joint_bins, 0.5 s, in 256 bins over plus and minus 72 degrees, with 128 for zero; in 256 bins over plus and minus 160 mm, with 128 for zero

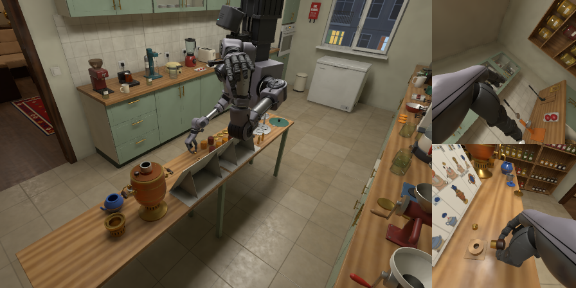R joints -37 23 105 41 -35 2, 226 -314 63, -10 35 -93, 99 -3 -12, 10, tips 14 29 124, 22 63 125, 5 44 64, -12 41 57, -27 39 52. L joints 72 17 118 137 110 164, 511 433 867, 27 67 -69, -50 -51 -70, 96, tips 15 12 123, 26 -105 124, 5 -106 125, -16 -106 122, -40 -102 103. Torso joints 609. Base. Camera 973 960 1117, -50 -66 -55, -81 58 4

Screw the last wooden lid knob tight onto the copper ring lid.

142 98 126 60 122 136 0 128 128 128 128 128 128 128 129 127 128 129 126 128 128 128 128 128 128 128 128 128 255 128 128 128 128 128 128 128 128 128 128 128 128 128 128 128 128 128 128 128
